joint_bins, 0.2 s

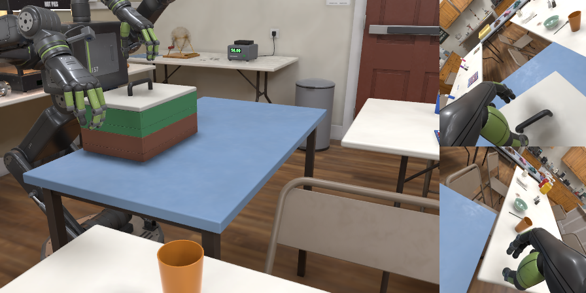R joints 126 77 -115 83 -95 65 -161, 516 -528 183, 2 1 -100, 98 -21 1, 25, tips 15 27 124, 24 66 125, 7 67 125, -10 41 66, -21 39 59. L joints 128 -9 -88 87 -90 92 -83, 377 -161 271, 1 0 -100, -100 -1 -1, 71, tips 15 -3 125, 24 -90 125, 6 -90 126, -10 -40 66, -21 -39 59. Torso joints 317. Base. Camera 1120 -1137 417, -41 85 -34, 90 44 -1

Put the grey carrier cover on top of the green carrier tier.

done
